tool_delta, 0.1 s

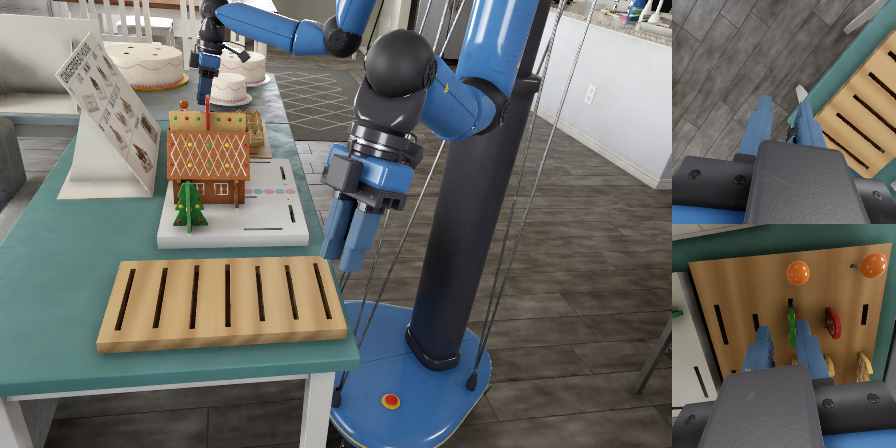R -313 418 1322, -16 99 -4, -29 -1 96, 26. L 39 331 500, -19 94 -28, -63 10 77, 26. Base. Camera 549, 5 50 86, 100 -9 0

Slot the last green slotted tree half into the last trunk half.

R497508505499501510500 L500500500 B500500500
